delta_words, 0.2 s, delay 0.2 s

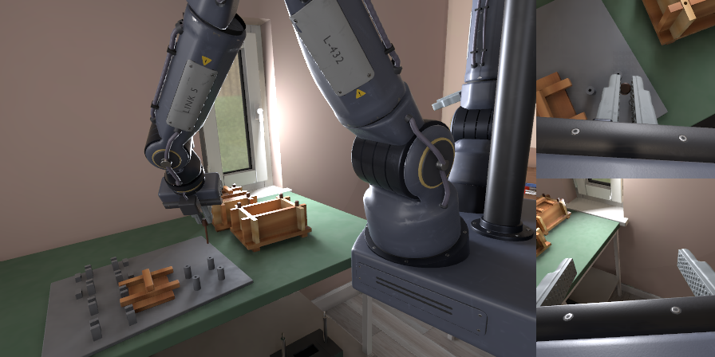R 545 31 956, -75 36 56, 57 -8 82, 110. L -158 220 598, 1 80 59, 100 -1 -1, 11. Base. Camera 376, -2 24 97, 100 8 0

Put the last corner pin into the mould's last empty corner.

R right 0 L right 50 up 17 away 83 cw 6 close 11 B500500500
